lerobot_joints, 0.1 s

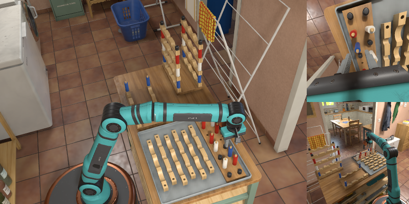R joints -1 18 76 0 86 -108, 845 15 966, 0 1 -100, -95 -32 0, 42. Base. Camera 610 -987 2300, -9 70 -71, 100 4 -8
{"j1.pos": -1.0, "j2.pos": 18.3, "j3.pos": 75.9, "j4.pos": 0.3, "j5.pos": 85.5, "j6.pos": -107.5, "grip.pos": 38, "forward.pos": 0.0, "left.pos": 0.0, "turn_left.pos": 0.0}

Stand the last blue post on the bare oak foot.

{"j1.pos": -1.0, "j2.pos": 18.3, "j3.pos": 76.4, "j4.pos": 0.1, "j5.pos": 85.0, "j6.pos": -107.6, "grip.pos": 38, "forward.pos": 0.0, "left.pos": 0.0, "turn_left.pos": 0.0}
